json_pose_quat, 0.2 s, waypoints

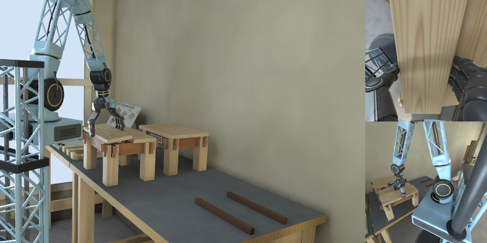R 466 12 239, 13 -6 -99, 88 -45 14, 122, tips 0 -76 176, 30 69 178, 0 69 178, -30 69 178. Base. Camera -878 -1193 565, 86 49 -15, 50 -87 5
{"arm": {"position": [0.466, 0.012, 0.239], "rotation": [0.057, 0.851, 0.521, 0.039], "gripper": 0.122, "thumb": [0.000, -0.076, 0.176], "index": [0.030, 0.069, 0.178], "middle": [0.000, 0.069, 0.178], "ring": [-0.030, 0.069, 0.178]}, "base": [0.000, 0.000, 0.000]}

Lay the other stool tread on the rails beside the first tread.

{"arm": {"position": [0.466, 0.012, 0.232], "rotation": [0.059, 0.850, 0.523, 0.035], "gripper": 0.108, "thumb": [0.000, -0.048, 0.178], "index": [0.030, 0.053, 0.179], "middle": [0.000, 0.053, 0.179], "ring": [-0.030, 0.052, 0.179]}, "base": [0.000, 0.000, 0.001]}
